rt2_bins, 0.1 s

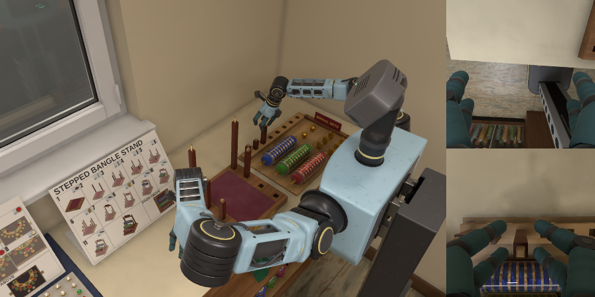R 607 -376 133, 30 -2 -95, -6 -100 0, 30, tips 19 -23 131, 19 23 131, -19 23 131, -19 -23 131. L 368 300 256, 0 0 -100, 0 -100 0, 112, tips 19 66 131, 19 -66 131, -19 -66 131, -19 66 131. Base. Camera -126 751 1174, 48 -57 -66, -76 -65 0

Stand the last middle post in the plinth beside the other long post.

0 128 128 127 128 127 129 187 128 128 128 128 128 128 128 128 128 128 128 128 128 128 128 128 128 128 0 128 128 128 128 128 128 128 128 128 128 128 128 128 128 128
